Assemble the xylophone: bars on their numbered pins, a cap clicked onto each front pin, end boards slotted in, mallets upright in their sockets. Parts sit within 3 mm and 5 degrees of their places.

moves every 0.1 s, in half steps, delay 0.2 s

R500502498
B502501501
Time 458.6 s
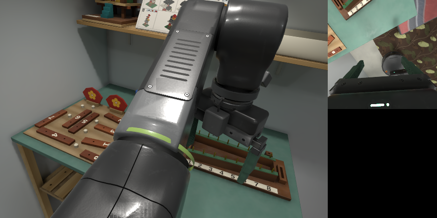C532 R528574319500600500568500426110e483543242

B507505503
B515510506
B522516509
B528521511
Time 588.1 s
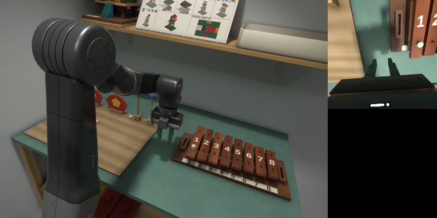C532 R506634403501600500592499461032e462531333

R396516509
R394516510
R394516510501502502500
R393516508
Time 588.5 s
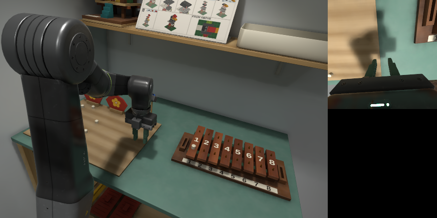C532 R482638405501600500592499460032e456530330

R393516508
R394516510501502502500
R394516510
R394516510
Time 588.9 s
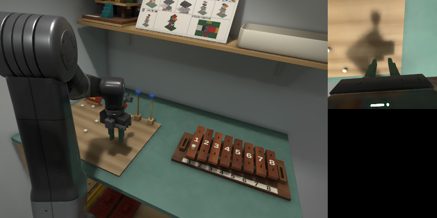C532 R458641407501600500591499459032e451530330

R397516511
R400516509499502503500
R414516509
R431516508
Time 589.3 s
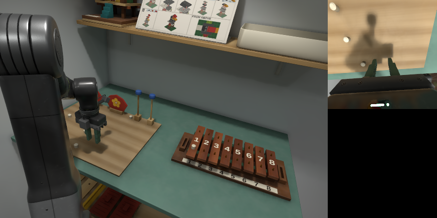C532 R435644409501600500591499458032e444531334

R456518505
R477520502
R489512501
hold
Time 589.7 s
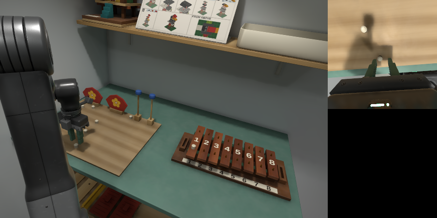C532 R422648410500600500591500458032e440533338

hold
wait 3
R503500501
hold
hold
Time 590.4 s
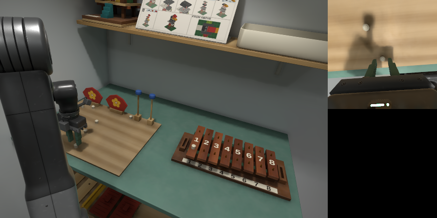C532 R421649410500600500591500458032e439533338

hold
R503512501
R505522502
R504524500
R502522499
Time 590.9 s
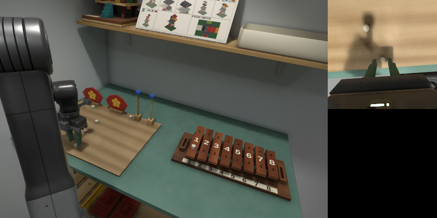C532 R421650410500600500591500458032e439534340

R500516500
R500510500
hold
hold
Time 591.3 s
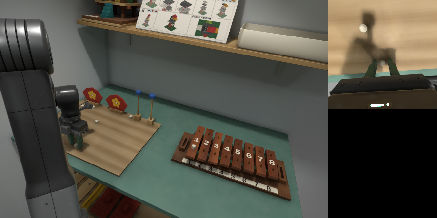C532 R421654411500600500591500458032e438535342

hold
R502502499500500500468
hold
hold
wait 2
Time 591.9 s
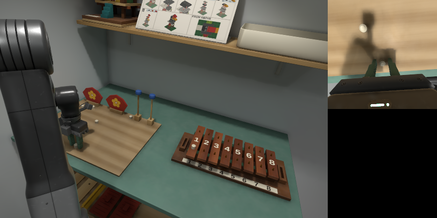C532 R421655411500600500591500458018e438535342

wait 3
R501486497
R505472497
R522468496
R544472495
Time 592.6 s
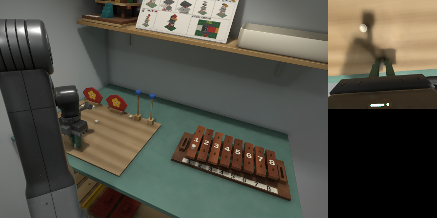C532 R421652411500600500591500458016e439534340

R571478491
R592482490
R605484489
R609486487501498497500
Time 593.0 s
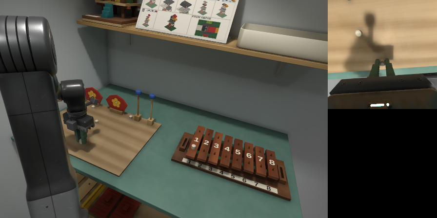C532 R433646409499600500591500458016e445532335

R609486487
R609486487499498498500
R611486488
R611484488
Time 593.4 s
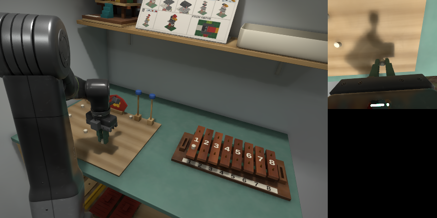C532 R457643407500600500591500459016e452530331

R610484486500498500500
R609486489
R609486489
R609486489
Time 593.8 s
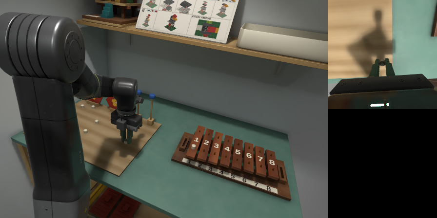C532 R481639404499600500592501460016e457530330

R611486488499498498500
R611486488
R611484488
R609484489499498498500
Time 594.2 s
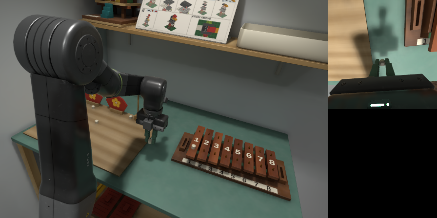C532 R505635402499600500592501461016e464532334

R609486489
R609488489
R607488488
R602492488502498499500
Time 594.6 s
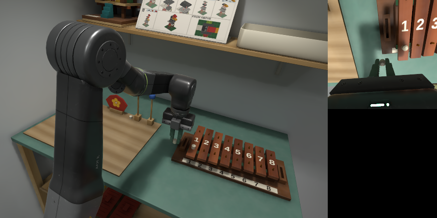C532 R529632399499600499592500462016e474535339

R587504488
R566518491
R538526496499500498500
R514528498
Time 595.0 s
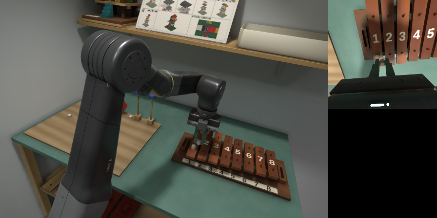C532 R549631397499600500593501462016e485539344

R504518498
hold
hold
R501500497
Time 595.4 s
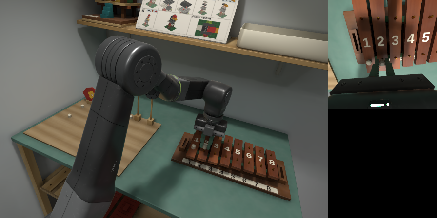C532 R552635397500600500593500462016e486540345

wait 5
R501504497
R501508497
R502512499
R502512499
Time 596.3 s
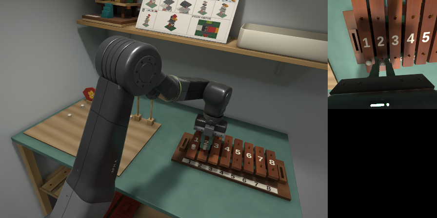C532 R552636397500600500593500462016e487540345

R500510500
R501508497
R501508497
hold
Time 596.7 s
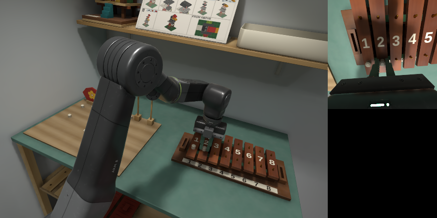C532 R552638397500600500593500462016e487540346

hold
hold
R502512499
R502522499
R501526497
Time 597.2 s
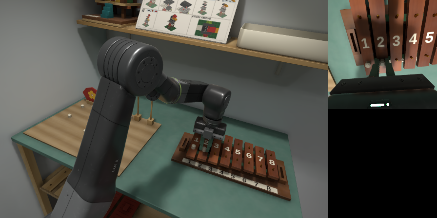C532 R552639397500600500593500462016e487541346

R501530497
R501528497
R501524497
R501514497
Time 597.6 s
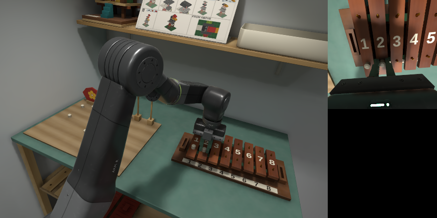C532 R552640397500600500593500462016e488541346

R501504497
R501500497
R501498497
hold
R501496497
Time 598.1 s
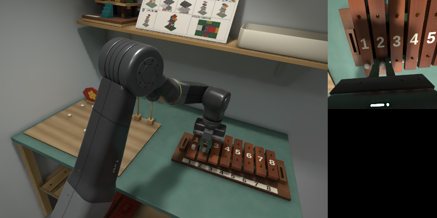C532 R552640397500600500593500462016e487541346

hold
hold
R501500497500500500513
R501502497
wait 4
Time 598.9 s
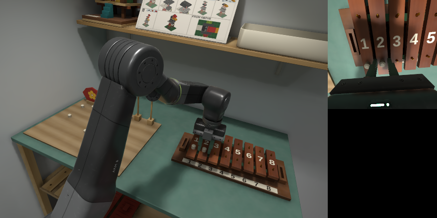C532 R552640397500600500593500462029e487541346

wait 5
R499490498500500500503
R497474499500500500503
R488458503500500500503
R475452512
R449462524
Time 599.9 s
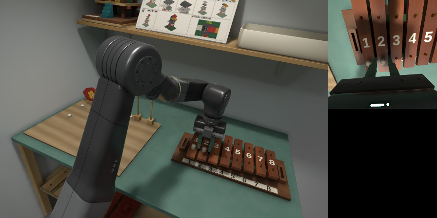C532 R551634397500600500593500462032e485539345

R426476535
R414492542501502502500
R409502542
R409512542
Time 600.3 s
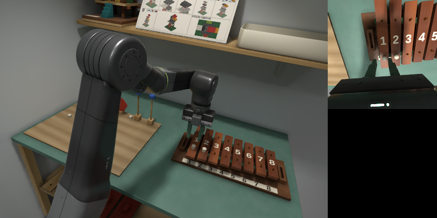C532 R536628405500600500592500462032e477536343

R409516542
R409518542500502500500
R409518542
R412518543
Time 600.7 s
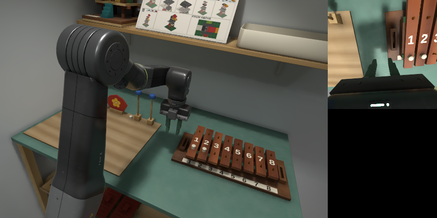C532 R515631414501600499592499461032e469535344

R412518543
R409518542501502502500
R409518542
R409518542
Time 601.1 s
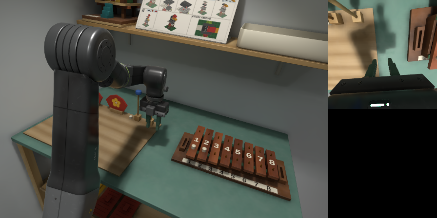C532 R495635424501600499592499460032e463536348

R410518544
R410518544501502502500
R411518541
R411516541
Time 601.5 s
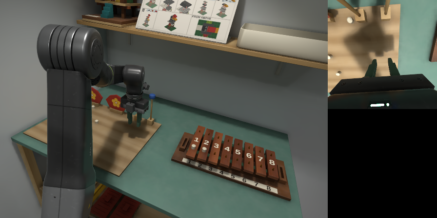C532 R475639434500600499591499459032e456538354

R409516542
R410518544
R410518544503502501500
R413518541
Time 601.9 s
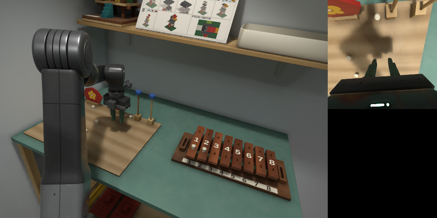C532 R454642444500600499591499459032e448542361

R418516538
R431516532
R446516525
R465516514500502500500
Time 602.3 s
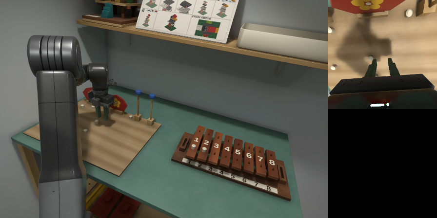C532 R436646453500600500591500458032e440547368

R481516507
R494512501
R500504500
hold
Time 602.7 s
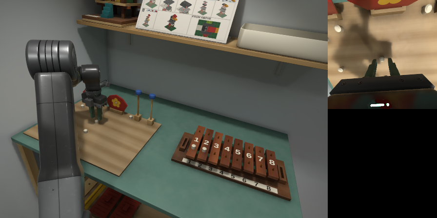C532 R430649455501600500590499457032e437550371

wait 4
R501498497
hold
hold
hold
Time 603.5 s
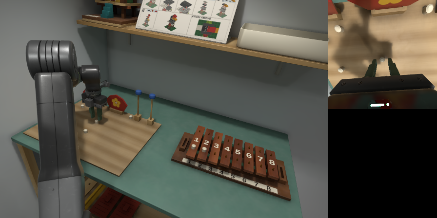C532 R431649455500600500590500457032e437550371

R501510497
R500520496
R500524496
R501522497
R502516499
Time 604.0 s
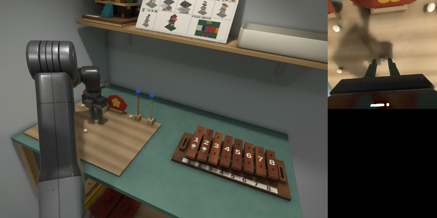C532 R430652455500600500590500457032e437550372

R502510499
hold
hold
R501500497
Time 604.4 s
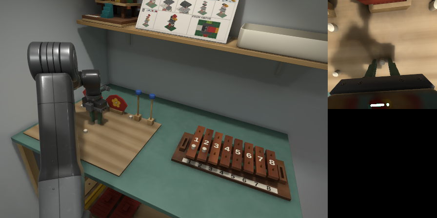C532 R431655455500600500590500457032e437551373

hold
R501500497500500500468
hold
hold
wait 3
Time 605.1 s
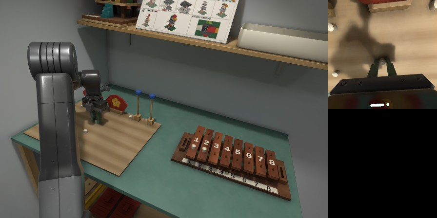C532 R431655455500600500590500457016e437551373

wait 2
R501486497
R503472496
R515468491
R534472482
R559476470
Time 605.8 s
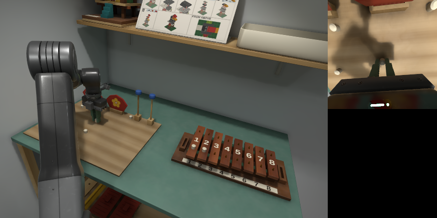C532 R431651455500600500590500457016e438549371

R579480461500498500500
R590482456
R593484454
R593482454
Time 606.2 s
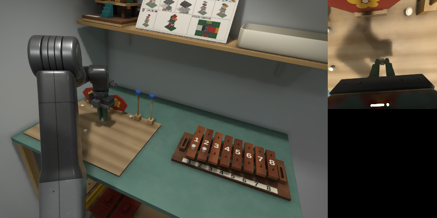C532 R445645448500600500591500458016e445544364

R593482454500498500500
R593484454
R595484453
R595482453
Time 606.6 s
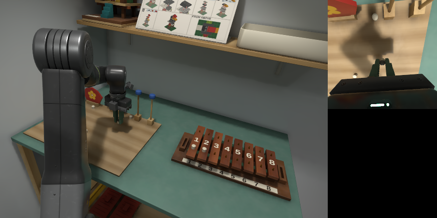C532 R466642438500600500591501459016e454539356

R593482454
R593484454499498498500
R593484454
R593484454
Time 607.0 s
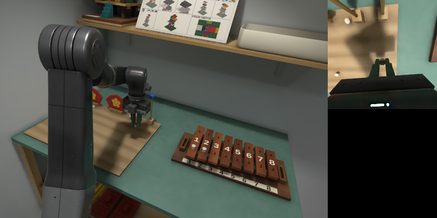C532 R487637428500600501591501459016e461536349

R593482454
R594482456500498500500
R595484453
R595484453
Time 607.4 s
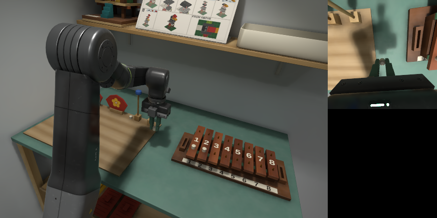C532 R507633419500600500592500460016e467535345

R593484454
R593484454
R593484454499498498500
R593486454
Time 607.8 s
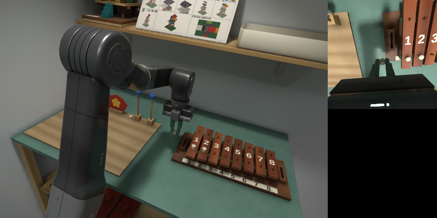C532 R528629409499600500592501461016e475536343

R595490453
R592500455
R587510459
R569526468500498500500
